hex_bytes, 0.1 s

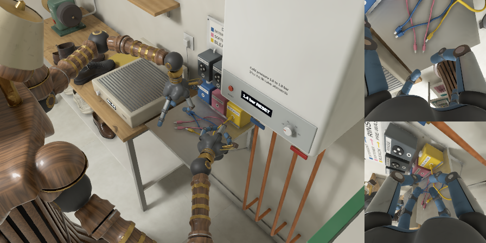R 125 1112 1054, 35 26 90, -39 92 -11, 36, tips 0 -28 179, 27 0 179, 0 28 179, -28 0 179. L -60 1104 1219, 4 100 5, 79 0 -61, 43, tips 0 31 163, 146 0 157, 0 -31 163, -146 0 158. Base. Camera 2115, -3 70 71, 100 4 0

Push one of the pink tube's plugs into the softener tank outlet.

800800800800800800D0E8008008008008008008008008008008008007D67E48517DC80E8BEC80800800800800800800800800800800800800800800800
